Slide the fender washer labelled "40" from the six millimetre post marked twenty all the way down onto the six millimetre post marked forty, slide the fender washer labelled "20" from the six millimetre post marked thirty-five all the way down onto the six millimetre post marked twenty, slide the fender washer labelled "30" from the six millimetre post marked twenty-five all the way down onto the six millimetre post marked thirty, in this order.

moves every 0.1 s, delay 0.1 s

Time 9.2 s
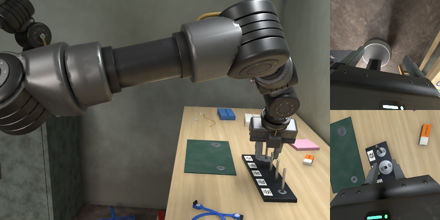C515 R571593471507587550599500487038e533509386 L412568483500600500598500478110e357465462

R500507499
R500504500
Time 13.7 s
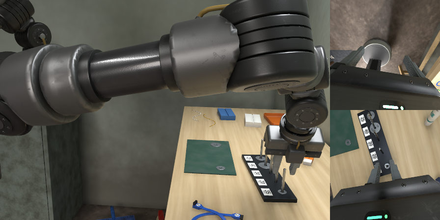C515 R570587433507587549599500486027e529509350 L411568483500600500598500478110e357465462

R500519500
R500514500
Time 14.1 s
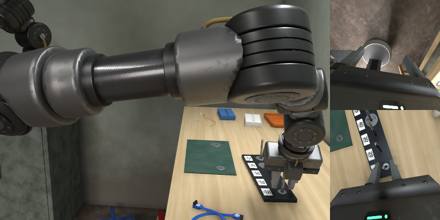C515 R570596433507587550599500486027e530512351 L412568483500600500598500478110e357465462

hold
R499501500
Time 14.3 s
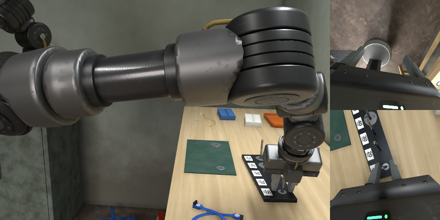C515 R570597433507587550599500486027e530513351 L412568483500600500598500478110e357465462

R499500500500500500483
hold
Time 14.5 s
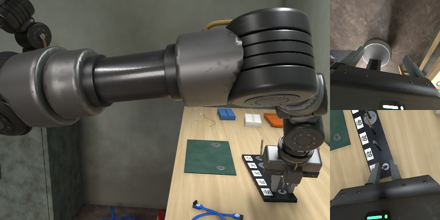C515 R570597433507587550599500486027e530513351 L412568483500600500598500478110e357465462

R500500500
hold
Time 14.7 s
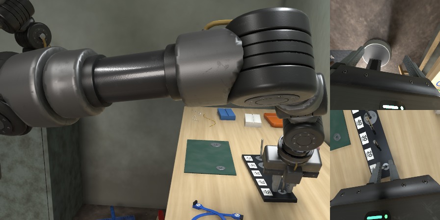C515 R570597433507587550599500486019e530513351 L412568483500600500598500478110e357465462

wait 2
R500497500
R500492500
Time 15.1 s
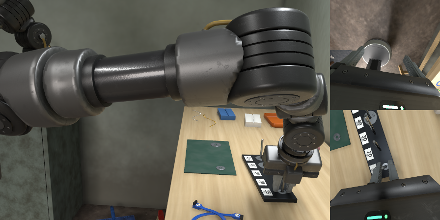C515 R570597433507587550599500486018e530513351 L412568483500600500598500478110e357465462

R500485500
R500480500
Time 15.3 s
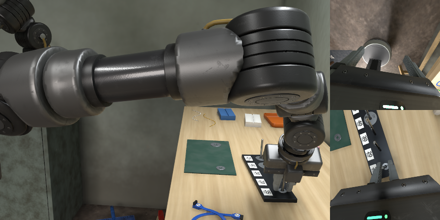C515 R570596433507587549599500486018e530512351 L412568483500600500598500478110e357465462

R500476500
R499474500
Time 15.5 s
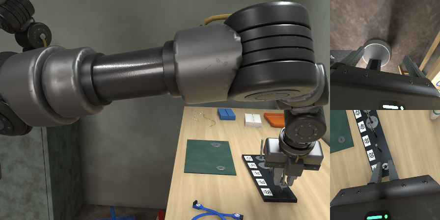C515 R570592433507587550599500486018e530511350 L412568483500600500598500478110e357465462

R499473500
R500474501
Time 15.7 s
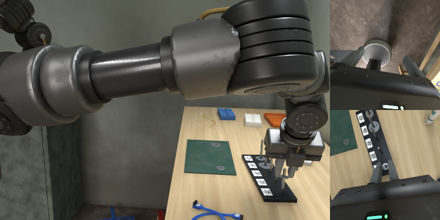C515 R570586433507587550599500486018e529508350 L412568483500600500598500478110e357465462

R500479507
R500486514
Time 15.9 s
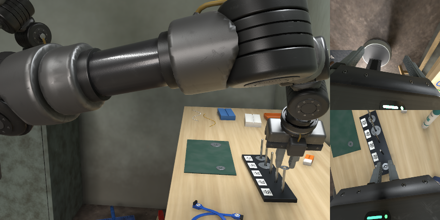C515 R570580433507587550599500486018e528506349 L412568483500600500598500478110e357465462

R500494523
R501501528
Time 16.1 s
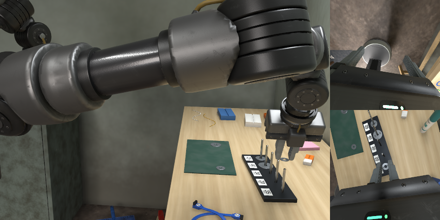C515 R570577436507587550599500486018e529506351 L411568483500600500598500478110e357465462

R501508522
R500511514
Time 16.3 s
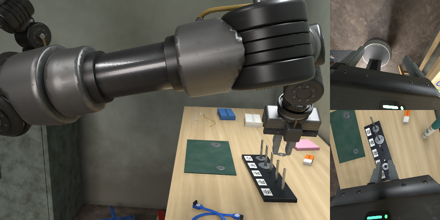C515 R570577442507587549599500486018e531510356 L411568483500600500598500478110e357465462

R500508506
R500504502
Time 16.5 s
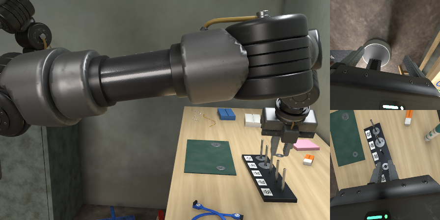C515 R571579445507587549599500486018e532513358 L412568484500600500598500478110e357465462

R500502500
R499501500
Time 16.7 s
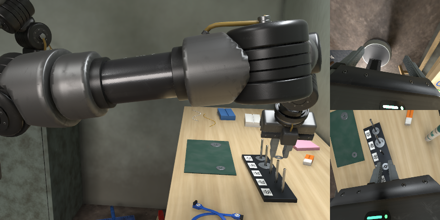C515 R571581445507587549599500486018e533514359 L412568483500600500598500478110e357465462

hold
hold
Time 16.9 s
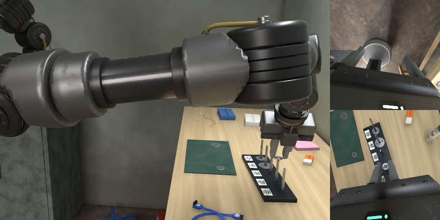C515 R571581445507587550599500486018e533514359 L412568483500600500598500478110e357465462

R500500500
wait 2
R500501500
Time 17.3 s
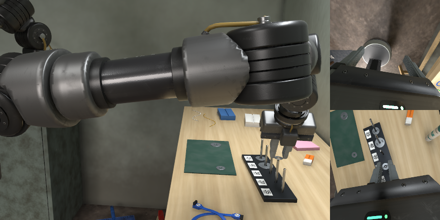C515 R571581445507587549599500486018e533514359 L411568483500600500598500478110e357465462

R499502500
R499505500
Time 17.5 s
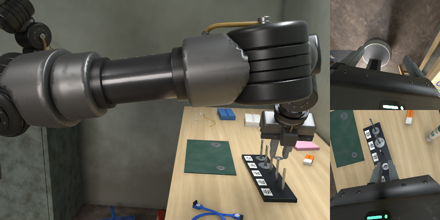C515 R571581445507587549599500486018e533514359 L412568483500600500598500478110e357465462

R500508500
R500513500
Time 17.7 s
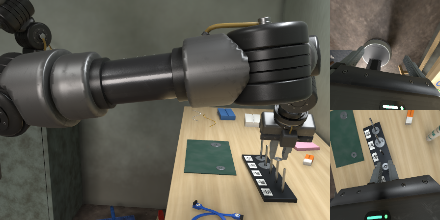C515 R570582445507587550599500486018e533515359 L412568483500600500598500478110e357465462

R500516500
R500519500
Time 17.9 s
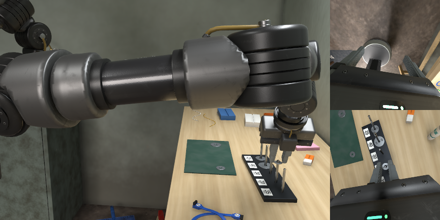C515 R571585445507587549599500486018e533516359 L412568483500600500598500478110e357465462

R500519500
R499518500
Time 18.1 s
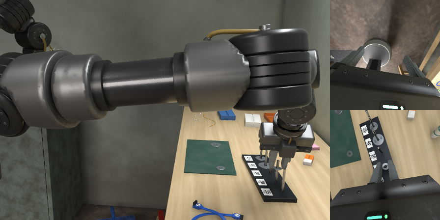C515 R571589445507587549599500486018e533517359 L412568483500600500598500478110e357465462

R499516500
R500512500
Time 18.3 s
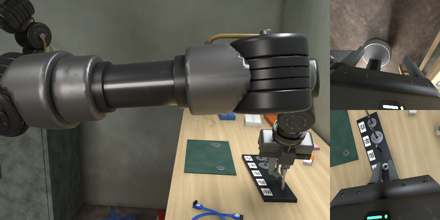C515 R571593445507587549599500486018e533519359 L412568483500600500598500478110e357465462

R500507500
R500503499
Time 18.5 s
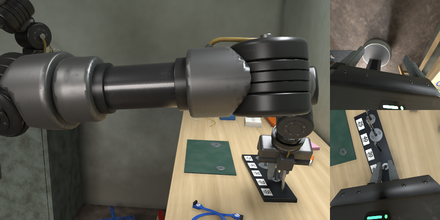C515 R571596445507587550599500486018e534520360 L412568483500600500598500478110e357465462

R499501499500500500510
R499500500500500500506
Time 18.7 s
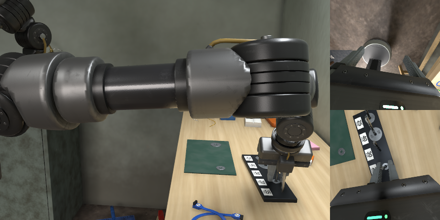C515 R571597445507587549599500486018e534520360 L412568483500600500598500478110e357465462

hold
hold
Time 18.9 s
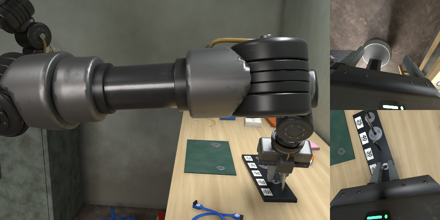C515 R570597445507587550599500486024e534520360 L412568483500600500598500478110e357465462

hold
hold
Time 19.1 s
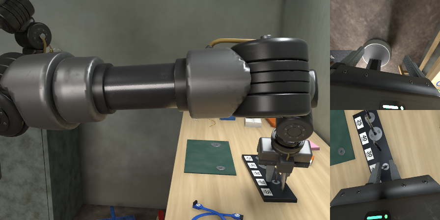C515 R570597445507587549599500486024e534520360 L412568483500600500598500478110e357465462

R500494500
R500486500
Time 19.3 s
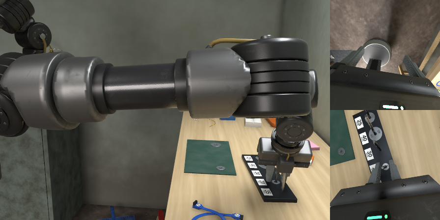C515 R570597445507587549599500486024e534520360 L412568483500600500598500478110e357465462

R500476500
R500469500
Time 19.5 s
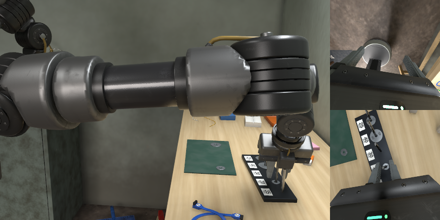C515 R571593445507587549599500486024e534519359 L412568483500600500598500478110e357465462

R500466500
R499468501500500500513
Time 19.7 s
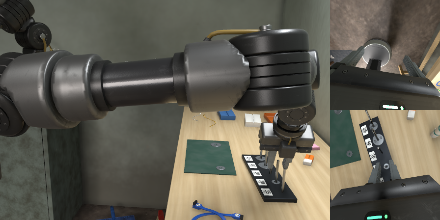C515 R571586445507587550599500486024e533517359 L412568483500600500598500478110e357465462

R500477509e502500509
R501487517e504506516
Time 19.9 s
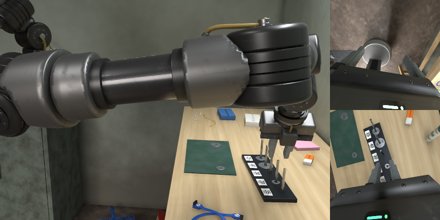C515 R570579446507586550599500486031e533515359 L411568483500600500598500478110e357465462

R501494521e503497520
R501495524e500480524
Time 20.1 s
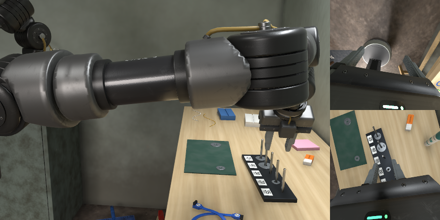C515 R571578450507587549599500486037e534516362 L411568483500600500598500478110e357465462

R501494530e497468529
R500497532e495469532
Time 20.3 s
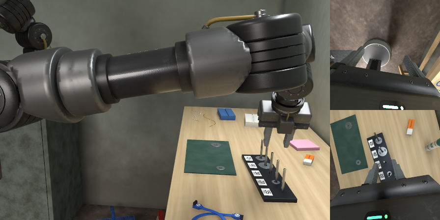C515 R571577456507587549599500486037e534512367 L412568483500600500597500478110e357465462

R500498536e495475538
R501501545e494483547
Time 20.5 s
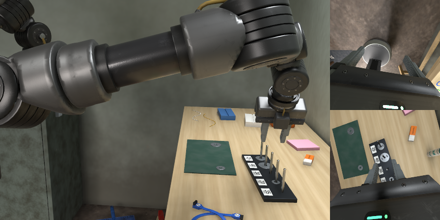C515 R571576463507587549599500486037e533505374 L411568483500600500598500478110e357465462

R501505550e493490553
R500509543e493497546
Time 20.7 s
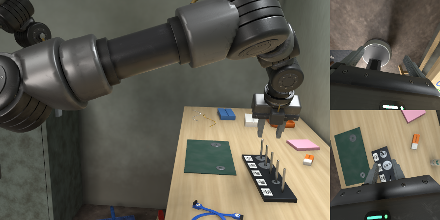C515 R571577473507587549599500487037e531501384 L412568483500600500598500478110e357465462

R500509530
R501505513
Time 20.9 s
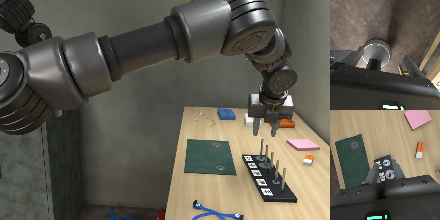C515 R571579482506587549599500487037e530500395 L411568484500600500598500478110e357465462

hold
R501498500
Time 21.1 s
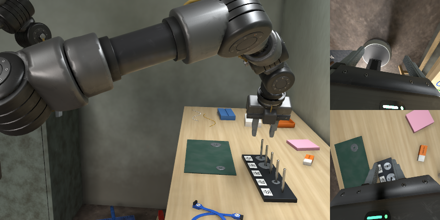C515 R571580484507587549599500487037e529501399 L412568484500600500598500478110e357465462

hold
R500502501
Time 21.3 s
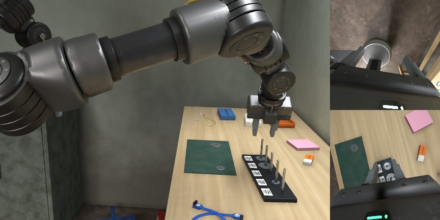C515 R571580483507587550599500486037e529501399 L412568483500600500598500478110e357465462

R500510500
R500520499
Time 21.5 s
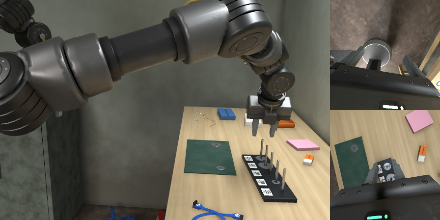C515 R571581484507587550599500487037e529501399 L411568483500600500598500478110e357465462

R500528499
R500529500
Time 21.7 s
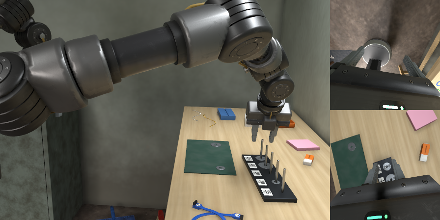C515 R571586484507587549599500487037e530503399 L411568483500600500598500478110e357465462

R500525500
R500518499
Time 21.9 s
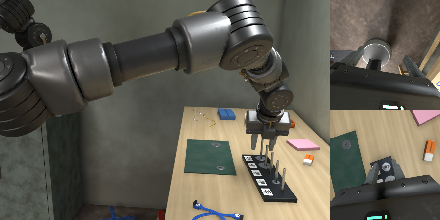C515 R571592484507587549599500487037e530507400 L412568483500600500598500478110e357465462

R500510499
R500505500
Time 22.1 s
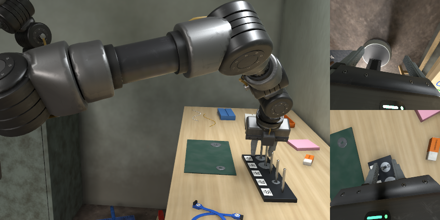C515 R571596483507587549599500486037e531509401 L412568483500600500598500478110e357465462

R499503500
hold
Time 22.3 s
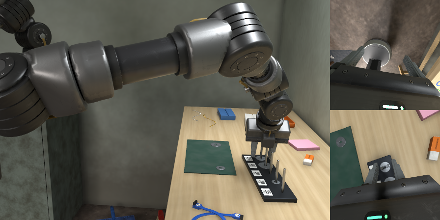C515 R571597483507587550599500486037e531510401 L412568483500600500598500478110e357465462

hold
R500500500500500500482
hold
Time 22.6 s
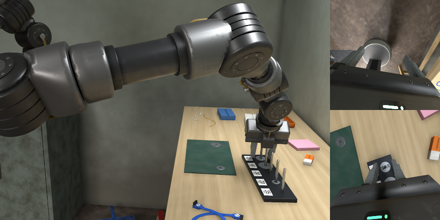C515 R571597483507587550599500487037e531510401 L412568483500600500598500478110e357465462

hold
hold
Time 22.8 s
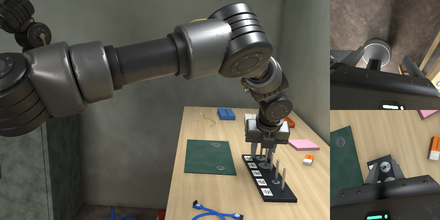C515 R571597483507587550599500487029e531510401 L411568483500600500598500478110e357465462

hold
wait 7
R500497500
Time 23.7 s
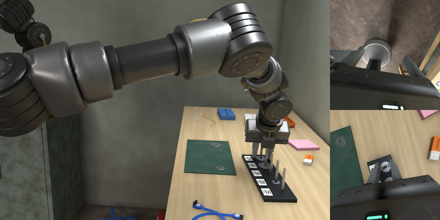C515 R571597483507587550599500487028e531510401 L411568483500600500598500478110e357465462

R500492500
R499486500
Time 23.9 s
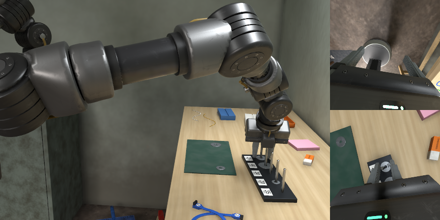C515 R571596483507587550599500487028e531510401 L412568483500600500598500478110e357465462

R499480500
R500476500
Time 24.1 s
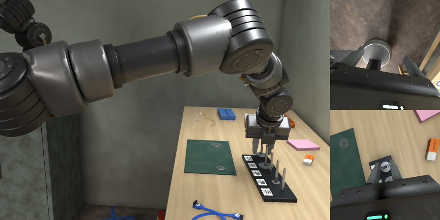C515 R571593483507586550599500486028e531509401 L412568483500600500598500478110e357465462

R500473500
R500472500
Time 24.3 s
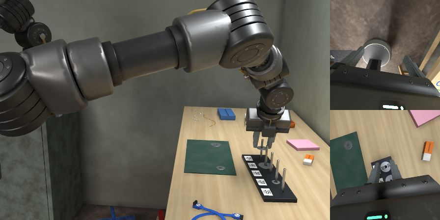C515 R571588483507587550599500486028e530506400 L412568483500600500598500478110e357465462

R500474499
R499480492
